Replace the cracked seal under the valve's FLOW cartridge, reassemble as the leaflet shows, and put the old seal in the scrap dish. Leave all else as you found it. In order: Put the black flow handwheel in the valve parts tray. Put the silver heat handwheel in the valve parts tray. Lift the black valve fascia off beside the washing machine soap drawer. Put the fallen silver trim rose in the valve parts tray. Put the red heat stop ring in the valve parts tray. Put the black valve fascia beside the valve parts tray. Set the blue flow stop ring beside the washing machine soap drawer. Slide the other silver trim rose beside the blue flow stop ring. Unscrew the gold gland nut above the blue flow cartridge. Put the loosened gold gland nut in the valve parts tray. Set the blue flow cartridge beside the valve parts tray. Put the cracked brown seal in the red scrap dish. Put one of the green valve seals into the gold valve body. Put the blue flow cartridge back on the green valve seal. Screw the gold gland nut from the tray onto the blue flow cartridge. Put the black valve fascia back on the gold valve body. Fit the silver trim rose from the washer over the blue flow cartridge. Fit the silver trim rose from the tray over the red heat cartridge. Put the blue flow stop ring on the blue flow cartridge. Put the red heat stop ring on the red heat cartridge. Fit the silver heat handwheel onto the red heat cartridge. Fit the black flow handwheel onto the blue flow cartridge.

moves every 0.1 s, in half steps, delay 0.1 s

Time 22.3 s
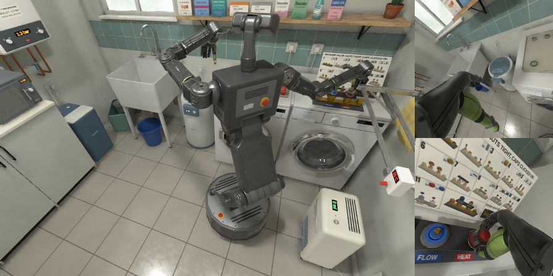C544 R733682548500600500567500574037t515519625i523571626m507571626r490540566l478539559e650660511 L499627563500600500539500408096t515512623i521394624m504394625r487393622l472396602e443604508

Rt501517496i499495497m499496496r500501498l501500498
Rt502531492i498491496m499491495r500500497
Rt503534489i498486496m499487494r500500497l501500497
Rt503532490m500486495r500500497
Rt503533489i498483495m500483494r500500497l501500498
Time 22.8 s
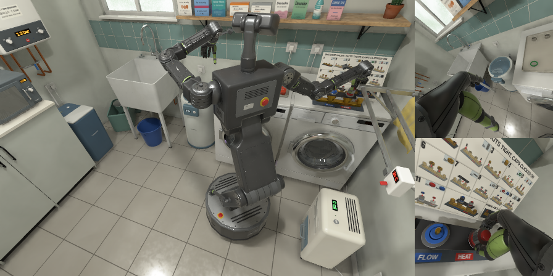C544 R733682548500600500567500574033t516521624i523569625m506569625r490540564l479539557e650660511 L499627563500600500539500408096t515512623i521394624m504394625r487393622l472396602e443604508

R500494498r500500497l501501498
R500492498t502533489r500500497l500500498
R500488498m499484494l500500498
R500484498t502534489r500501497l500500498
R498480498
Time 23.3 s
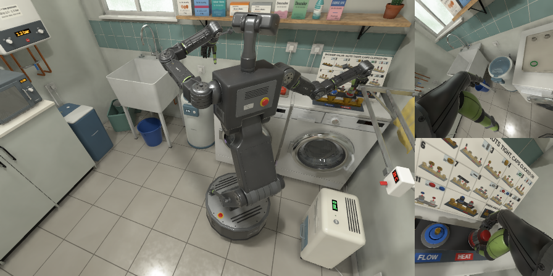C544 R733682548500600500567500574033t516520624i523569625m507569625r490540559l479540554e650660511 L499627564500600500539500408096t515512623i521394624m504394625r487393622l472396602e443604508

R498468498
R498450498r500501499l500501499
R477462505
R447480524500498502500
R421498538500496502500r499501499l500501499
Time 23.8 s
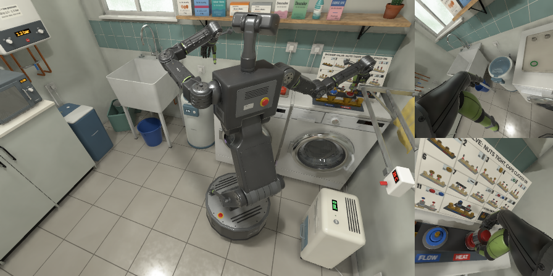C544 R731675548501600500567499574033t515521624i523569625m506569625r490541557l478541552e651659512 L499627563500600500539500408096t515512623i521394624m504394625r487393622l472396602e442604508

R410504543
R404510544500496502500
R402512544502496502500
R402512544502496502500
R404514542500496502500
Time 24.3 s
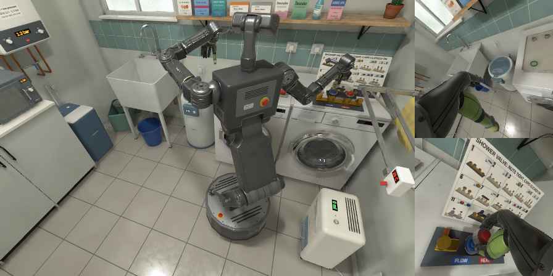C544 R708677560501600500565500576033t515521624i523569625m506569625r490542556l478542551e638673515 L499627564500600500539500408096t515512623i521394624m504394625r487393622l472396602e443604508

R404514542500496502500
R402514544
R404512542502496500500
R404512540
R406510541500496502500
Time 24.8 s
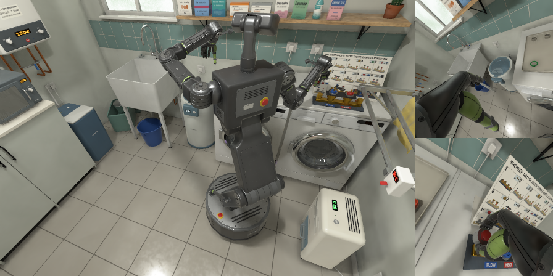C544 R682682572501600500562499578033t515521624i523569625m506569625r490542556l478542551e622683518 L499627564500600500539500408096t515512623i521394624m504394625r487393622l472396602e443604508

R406510543500496502500
R406512543
R406512543502496500500
R406510541
R406510541500496500500
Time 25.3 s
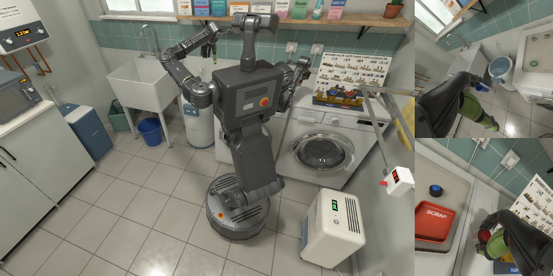C544 R656686585500600500560500580033t515521624i523569625m506569625r490542556l478542551e608688520 L499627564500600500539500408096t515512623i521394624m504394625r487393622l472396602e443604508

R406510543500496502500
R406510543502496502500
R406510541500496500500
R404510542500496500500e465500508
R406514543502496500500e484500502
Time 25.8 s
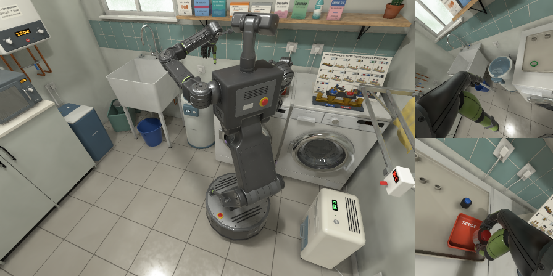C544 R630690597500600500557500582033t515521624i523568625m506569625r490542556l478542551e594690523 L499627564500600500539500408096t515512623i521394624m504394625r487393622l472396602e443604508

R408520541e496500501
R419534534500498500500e494502497
R434550528e503504490
R456556517502498502500e504508484
R479548505e500508484
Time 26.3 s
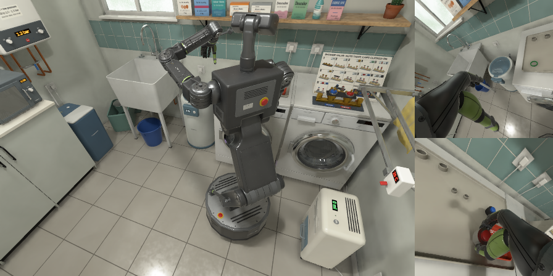C544 R607700608501600500555500583033t515521624i523568625m506569625r490542556l478542551e592690522 L499627564500600500539500408096t515512623i521394624m504394625r487393622l472396602e443604508

R492534499e502506486
R498524498e509504491
R500514498e511502495
hold
hold
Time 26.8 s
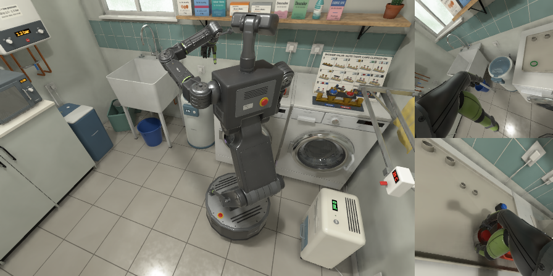C544 R604710609500600500555500584033t515521624i523568625m506569625r490542556l478542551e593692518 L499627563500600500539500408096t515512623i521394624m504394625r487393622l472396602e443604508

hold
R500502498
R500506498
R500496498
hold
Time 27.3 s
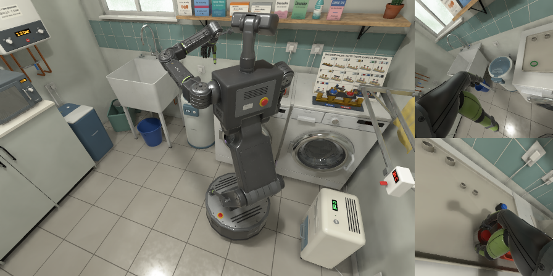C544 R604710609499600501555500584033t515521624i523568625m506569625r490542556l478542551e594692518 L499627563500600500539500408096t515512623i521394624m504394625r487393622l472396602e443604508

hold
hold
hold
R499498496
Rt501531490i499486496m500485494r500501500
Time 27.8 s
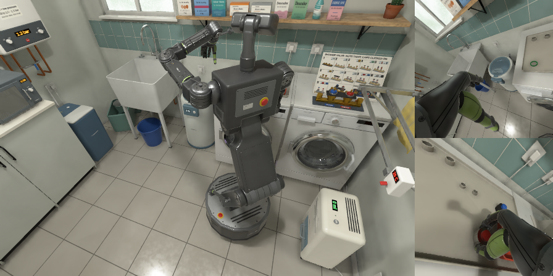C544 R604710609499600500555500584033t515521624i523568625m506569625r490542556l478542551e594692518 L499627564500600500539500408096t515512623i521394624m504394625r487393622l472396602e443604508

Rt500514497i499494499m500493498
R498496498t500499500i500501500m500501500r500499500
R498494498t500497500i499503500m499502500r500499500
Rt501496500i500504500m500504500
R500478496t501489500i500513500m500513500r500499502l500499501
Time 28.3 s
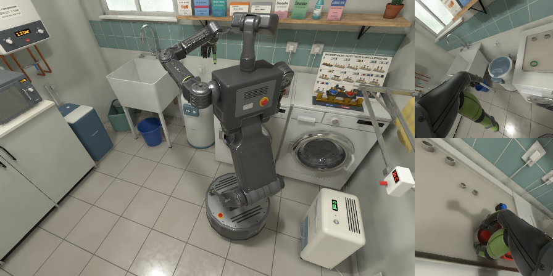C544 R604709609499600500555500584037t515518624i524570625m506571625r490542556l478542551e593692518 L499627564500600500539500408096t515512623i521394624m504394625r487393622l472396602e443604508

R500458496t500483500i500520500m500520500r500499506l501498505
R515440492t500487500i500516500l500499504
R534430482500498500500t500494500l500499503
R558440469498496500500t500499500r500500502l500500502
R578458457498494500500r500500502
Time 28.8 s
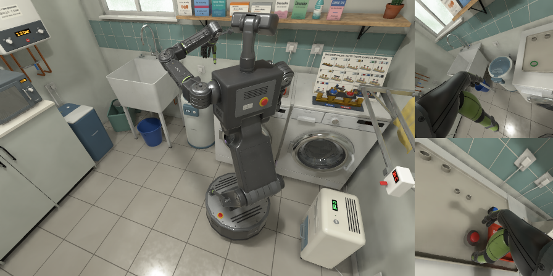C544 R608698607500600501554500584074t515502624i524591625m506591625r490541562l478540555e596690522 L499627564500600500539500408096t515512623i521394624m504394625r487393622l472396602e443604508

R589470453500494500500r500500502l501500502
R591476451500496500500r500500502
R591478451500496500500r500500502l500500502
R591480453500494500500l500500502
R591480453500494498500
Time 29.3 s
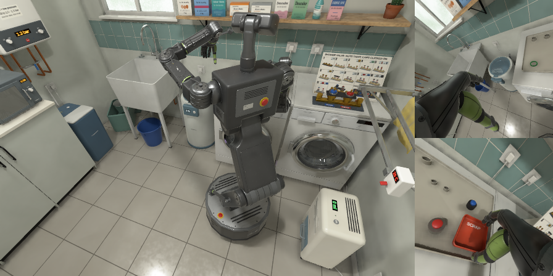C544 R634689594499600500550500587074t515502624i524591625m506592625r490541565l478540558e612689515 L499627563500600500539500408096t515512623i521394624m504394625r487393622l472396602e443604508

R593478451500496498500
R591478451498496500500
R591480453498494500500
R591480453500494500500
R591480451500496500500
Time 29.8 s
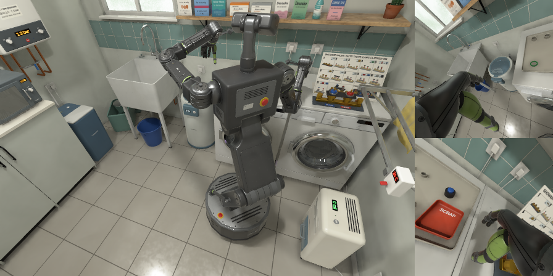C544 R657684583500600500545500589074t515502624i524591625m506592625r490541566l478540559e622686511 L499627564500600500539500408096t515512623i521394624m504394625r487393622l472396602e443604508

R591478451500496498500
R591478453500496498500
R591478451500496500500
R589480451500494500500
R591478451
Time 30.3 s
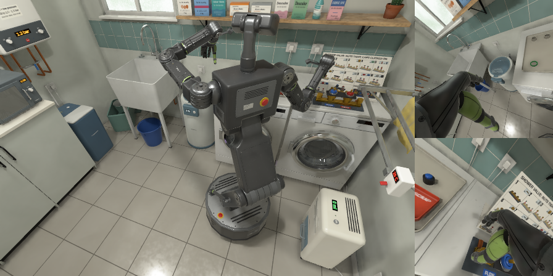C544 R682678570499600500541500591074t515502624i524591625m506592625r490541566l478540559e635679507 L499627564500600500539500408096t515512623i521394624m504394625r487393622l472396602e443604508

R591478453500496498500
R591478451498494498500
R591480449498494500500
R589484451500496500500
R585490452500496498500
